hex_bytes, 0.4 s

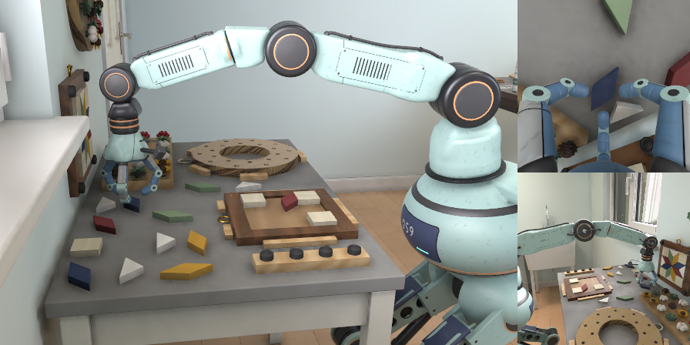R -275 422 1078, 1 100 0, -85 1 -52, 47, tips 0 -31 133, 28 16 132, -28 16 133. Base. Camera 443, 0 32 95, 100 -1 0

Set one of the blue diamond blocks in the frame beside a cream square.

80F80F8637E78077E0ABA800800800800800800800800800800800800
